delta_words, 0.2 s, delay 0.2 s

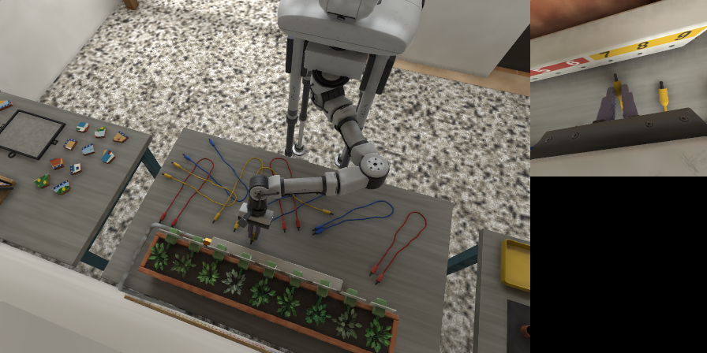R -74 1137 352, -13 90 -41, -95 1 32, 12. Base. Camera 1169, -3 89 46, 100 3 0

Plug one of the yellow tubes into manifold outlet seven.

R left 1 near 6 tipaway 1 cw 1 close 12 B500500500
